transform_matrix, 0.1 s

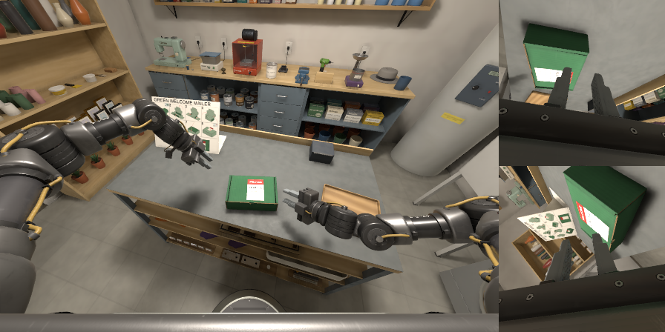R 484 -146 151, 70 57 -44, -53 0 -85, 30. L 622 171 196, 12 -47 -87, 99 -1 14, 30. Base. Head 0 47. Camera 130 -1 703, 68 0 -73, 0 -100 0
right matrix: 0.482 -0.532 0.696 0.484 -0.822 0.000 0.569 -0.146 -0.303 -0.847 -0.437 0.151; gripper: 0.030
left matrix: 0.074 0.990 0.122 0.622 0.883 -0.008 -0.469 0.171 -0.463 0.143 -0.875 0.196; gripper: 0.030
base: 0.000 0.000 0.000
head: 0.000 0.820

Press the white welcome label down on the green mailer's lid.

right matrix: 0.482 -0.532 0.696 0.478 -0.822 -0.001 0.569 -0.134 -0.302 -0.847 -0.438 0.142; gripper: 0.022
left matrix: 0.074 0.990 0.122 0.623 0.883 -0.008 -0.469 0.157 -0.463 0.142 -0.875 0.189; gripper: 0.023
